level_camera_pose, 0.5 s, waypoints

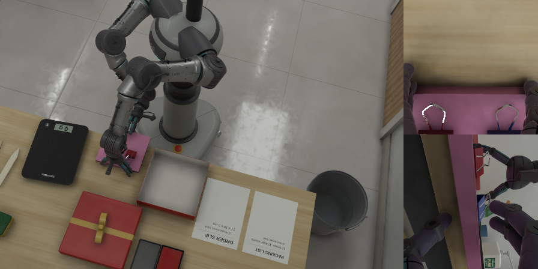R -130 1388 693, -25 0 -97, 0 -100 0, 30, tips 0 -21 96, 8 20 97, -8 20 97. L -164 1379 561, -3 100 -9, -95 0 32, 83, tips 0 50 96, 8 -49 97, -8 -49 97. Camera 1394, 8 89 45, 100 -9 0
R467847423475500403500400500030t500500500i500500500m500500500 L459845390497600491405500532083t500500500i500500500m500500500

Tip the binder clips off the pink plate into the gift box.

R467847423475500403500400500020t500505500i500495500m500495500 L459840390497600492405500532083
